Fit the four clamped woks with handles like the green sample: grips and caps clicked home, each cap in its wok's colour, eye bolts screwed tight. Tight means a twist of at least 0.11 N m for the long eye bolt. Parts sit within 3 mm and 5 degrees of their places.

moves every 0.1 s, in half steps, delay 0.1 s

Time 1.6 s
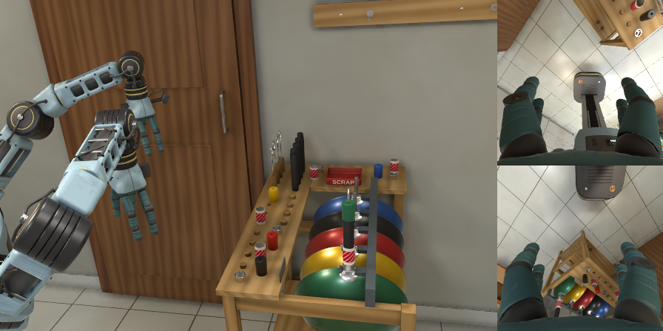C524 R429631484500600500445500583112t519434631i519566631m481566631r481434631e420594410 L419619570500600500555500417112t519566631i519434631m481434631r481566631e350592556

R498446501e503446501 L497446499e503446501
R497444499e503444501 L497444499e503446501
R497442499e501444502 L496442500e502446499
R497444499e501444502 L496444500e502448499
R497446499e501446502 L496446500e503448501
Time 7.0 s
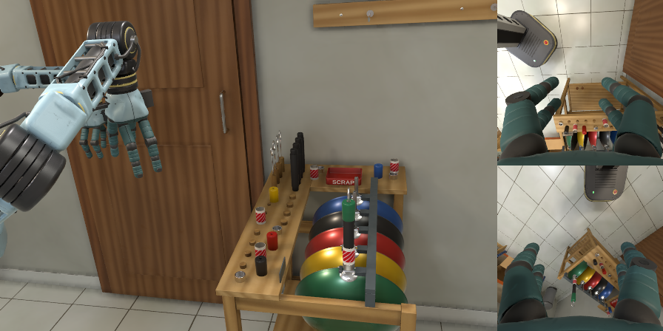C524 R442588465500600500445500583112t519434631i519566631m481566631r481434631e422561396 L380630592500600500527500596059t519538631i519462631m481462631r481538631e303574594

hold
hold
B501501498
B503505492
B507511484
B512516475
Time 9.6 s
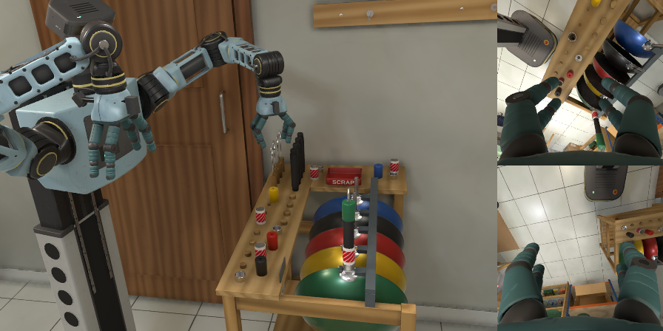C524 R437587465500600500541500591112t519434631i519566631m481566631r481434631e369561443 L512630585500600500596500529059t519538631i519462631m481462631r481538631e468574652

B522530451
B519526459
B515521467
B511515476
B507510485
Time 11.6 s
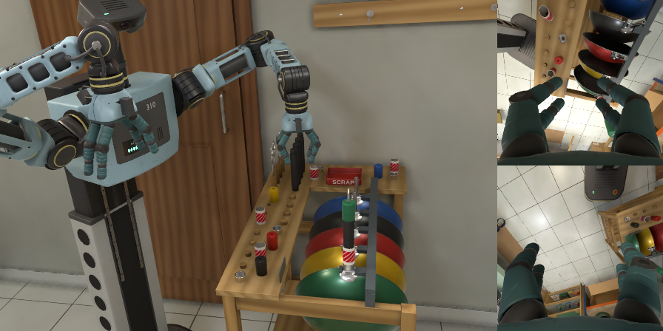C524 R436587465500600500557500582112t519434631i519566631m481566631r481434631e365561457 L524638565500600501600500501047t519531631i519468631m481468631r481532631e505574640

L400614422498542501500t500499500i500501500m500501500r500499500e531506411
L395618420498544501500t500493499i500510498m500510498r500490498
L395618420498544501500t500500501i500499501m500499501r500501501
L395618420498544501500
L396618422496544501500i500496501m500496501r500504501
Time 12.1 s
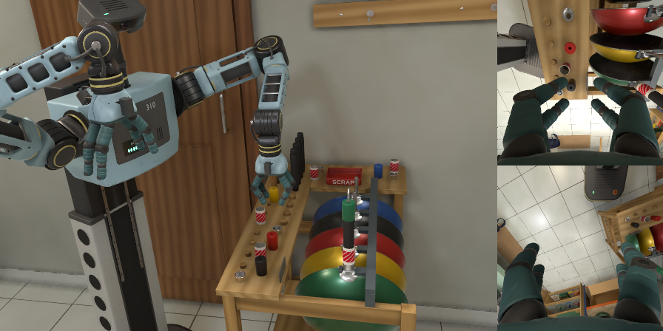C524 R436587465500600500557500582112t519434631i519566631m481566631r481434631e365561457 L504662549501600501596500472037t519527631i519474631m481474631r481526631e511576621

L396616422496544501500t500501500
L399612425496542501500e490556367
L407602430496538501500
L426582445498530501500
L447560460498522501500
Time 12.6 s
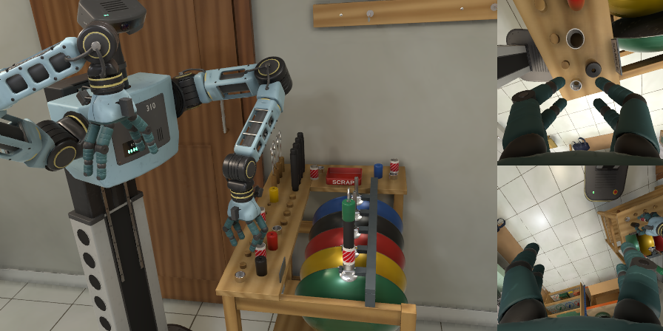C524 R435588465500600500557500582112t519434631i519566631m481566631r481434631e365561457 L484685534500600501584501445041t519529631i519471631m481471631r481529631e511586594

L468534478497514499500
hold
hold
hold
hold
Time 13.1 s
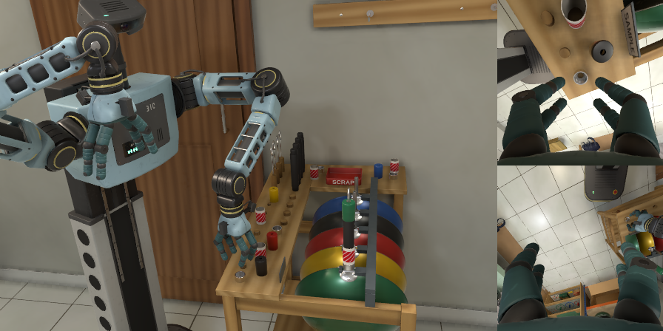C524 R435587465500600500557500583112t519434631i519566631m481566631r481434631e365561457 L479691529500600500579500439041t519529631i519471631m481471631r481529631e509592585

hold
hold
hold
L501500502
L501500504
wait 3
L499514503t500495500i500505500m500505500r500495500
L499532503
L499560503t500495500i500505500m500505500r500495500
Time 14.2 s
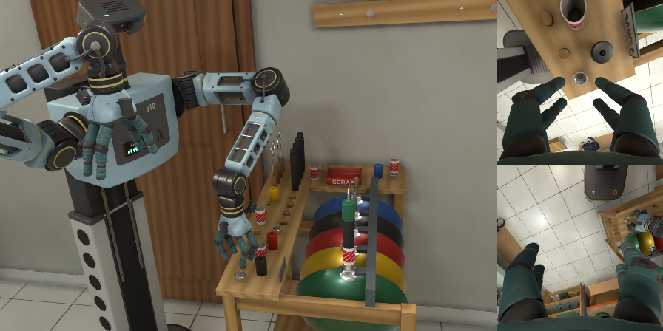C524 R435587465500600500557500582112t519434631i519566631m481566631r481434631e365561457 L479691530500600500579500439040t519528631i519472631m481472631r481528631e509592585

L501578502t500494500i500505500m500505500r500495500
L500574504t500494500i500505500m500505500r500495500
L500554504t500494500i500505500m500505500r500495500
L500530504t500494500i500505500m500505500r500495500e499526503
Lt500494500i500505500m500505500r500495500
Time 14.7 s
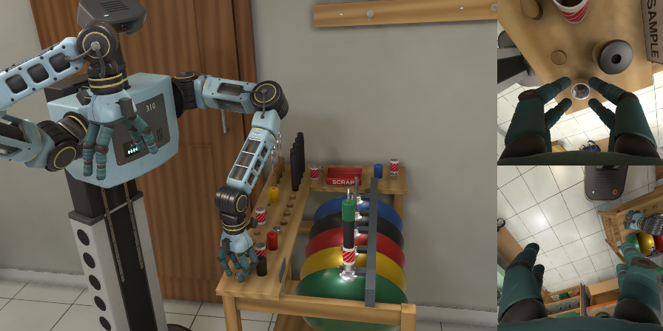C524 R435588465500600500557500582112t519434631i519566631m481566631r481434631e365561457 L480704530500600500579500439022t519518631i519480631m481480631r481520631e507601582

Lt500494500i500505500m500505500r500495500
Lt500494500i500505500m500505500r500495500
Lt500494500i500505500m500505500r500495500
Lt500499500i500505500m500501500r500494500
Li500506500r500499500
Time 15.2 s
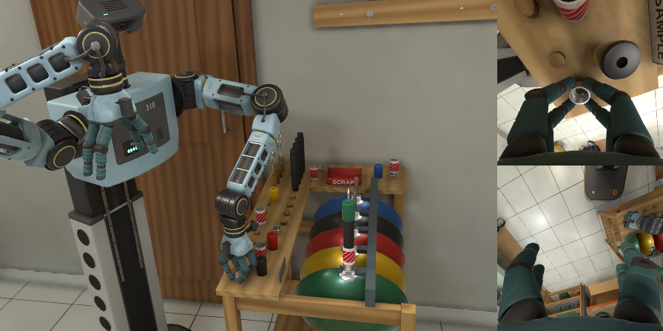C524 R435588465500600500557500582112t519434631i519566631m481566631r481434631e365561457 L479706530500600500579500439006t519510632i519487631m481486632r481514631e507603582

L499494503t500496498i500504498m500506498r500495498
L499472503t500491496i500510495m500513495r500489495e508492516
L501444502t500487494i500515492m500518492r500483492
L508418503m500517492
L519408506
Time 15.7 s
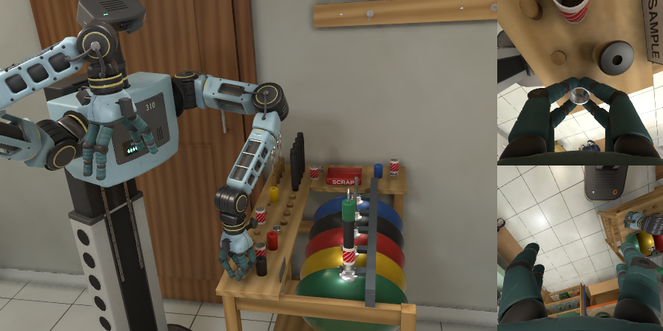C524 R435588465500600500557500582112t519434631i519566631m481566631r481434631e365561457 L479703530500600500579500439000t519506630i519492630m481488631r481511631e508601584

L545420513t499493497
L576438520
L611450528
L637450534
L653448538
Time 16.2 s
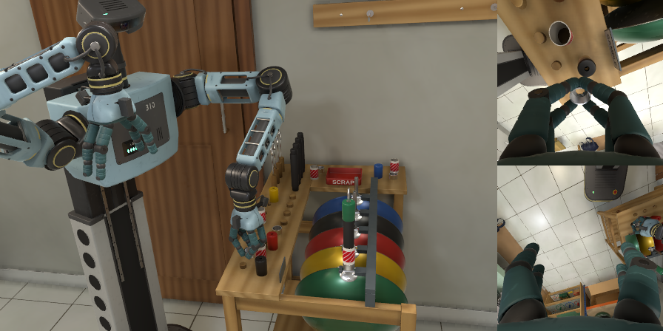C524 R435588465500600500557500582112t519434631i519566631m481566631r481434631e365561457 L490687532500600500579500439000t520504629i519492630m481489630r481511631e512593594

L659446540
L660446540
L660446540
L660446540
L659446540
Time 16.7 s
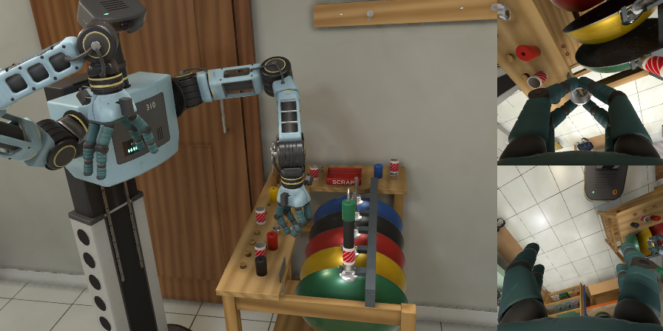C524 R435587465500600500557500582112t519434631i519566631m481566631r481434631e365561457 L523677540500600500579500439000t520504629i519492630m481489630r481511631e514589609

L651450537e500500496
L637454534e501502480
L609462527e500502477
L576472520
L543484512
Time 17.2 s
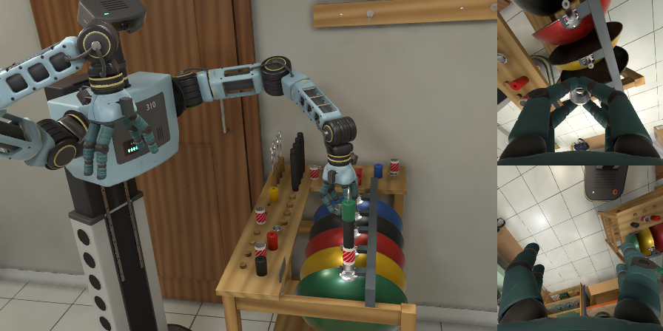C524 R436587465500600500557500582112t519434631i519566631m481566631r481434631e365561457 L553667547499600500579500439000t520504629i519492630m481489630r481511631e514589610

hold
hold
hold
L498500501500500500500
hold
hold
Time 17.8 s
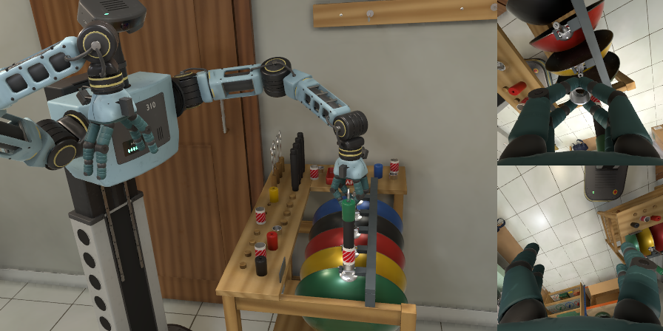C524 R436587465500600500557500582112t519434631i519566631m481566631r481434631e365561457 L558665548500600500579500439000t520504629i519492630m481489630r481511631e514590608

hold
L498506501
L499518503
L499544503
L501566504
L501574504
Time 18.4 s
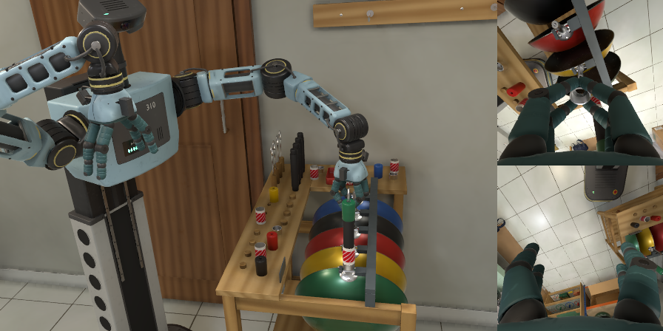C524 R435587465500600500557500582112t519434631i519566631m481566631r481434631e365561457 L559668548500600500579500439000t520504629i519492630m481489630r481511631e514591607

L501568504
L500562504
L497564503
L497570503
L499574503
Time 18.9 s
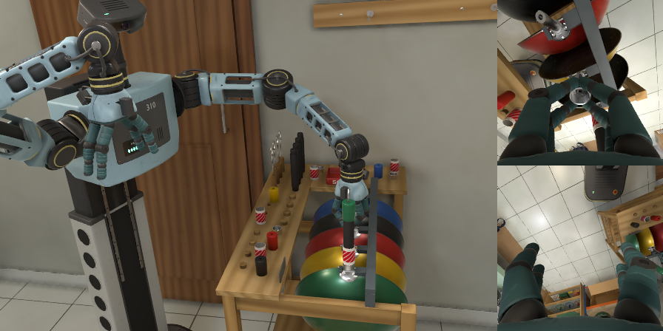C524 R436587465500600500557500582112t519434631i519566631m481566631r481434631e365561457 L559682549500600500579500439000t520504629i519492630m481489630r481511631e514599604

L498568501
L498556501
L498536501
L497520503
L497510503
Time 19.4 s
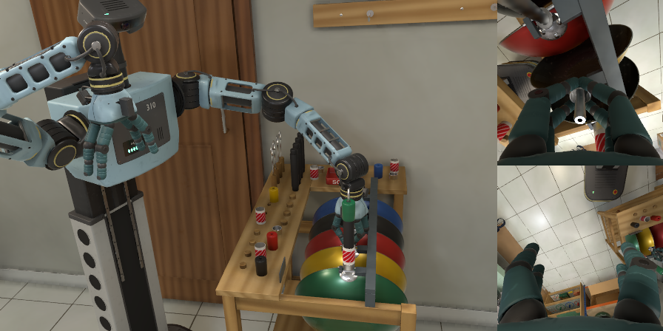C524 R436587465500600500557500582112t519434631i519566631m481566631r481434631e365561457 L559695548500600500579500439000t520504629i519492630m481489630r481511631e513607600

hold
hold
hold
L498500501
L498498501t499501499i500505497m500507496r500493496
Lt499514502i500490501m500493500r500507500
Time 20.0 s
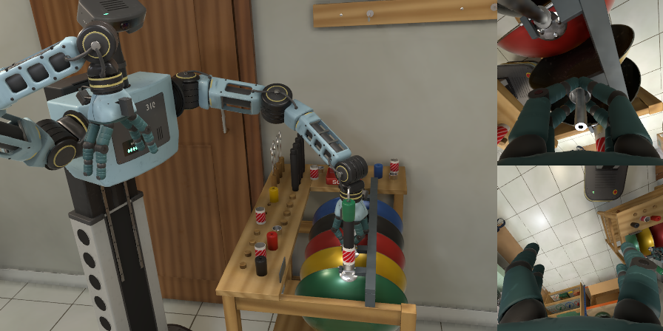C524 R435587465500600500557500582112t519434631i519566631m481566631r481434631e365561457 L559697549500600500579500439000t520504629i519492630m481489630r481511631e513607600

L498496501t499523502i500480502m500483501r500517501
L499486503t499523501i500478501m500482501r500517500
L499470503i500485501r500513500
L499434503t500505500i500494500m500494500r500506500
L497404503t500500501r500502500
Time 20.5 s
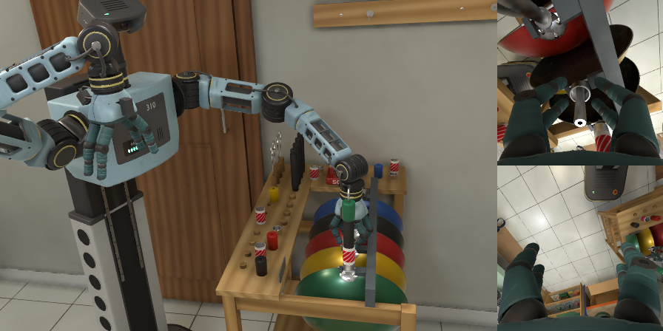C524 R436587465500600500557500582112t519434631i519566631m481566631r481434631e365561457 L559695548500600500579500439041t519529631i519472631m481473631r481527631e513606601

L490394508t500499500
Re502500499 L479410517t500499500e506440543
L455450534
L429488555
L401518576
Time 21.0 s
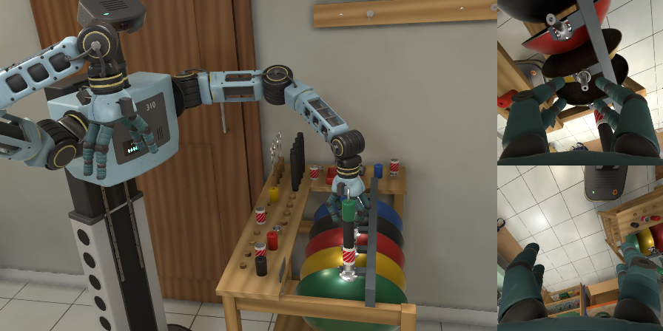C524 R435587465500600500557500582112t519434631i519566631m481566631r481434631e365561457 L556678550501600500579499439042t519529631i519471631m481471631r481529631e515595609

L379532593
L365538600e477512624
L359540603e465526629
L360542604e456534621
L363540601e448534612
